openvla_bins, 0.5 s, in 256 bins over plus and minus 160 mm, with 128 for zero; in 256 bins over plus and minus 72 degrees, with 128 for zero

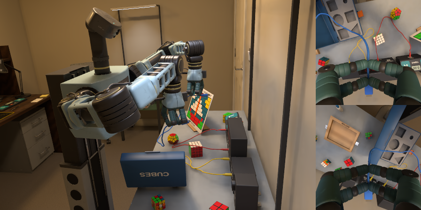R 57 79 929, 6 94 32, -32 -29 90, 0, tips 19 -5 109, 19 7 110, -19 7 109, -19 -7 109. L 172 -35 1191, 7 94 32, 35 -33 88, 0, tips 19 5 110, 19 -7 110, -19 -6 109, -19 7 109. Base. Camera 701, -8 -94 -32

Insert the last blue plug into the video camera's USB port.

201 160 123 130 163 144 0 128 131 125 128 123 124 128 124 124 128 132 124 167 120 129 127 116 123 0 128 126 127 128 130 126 128 130 126 128 126 126 128 128 128
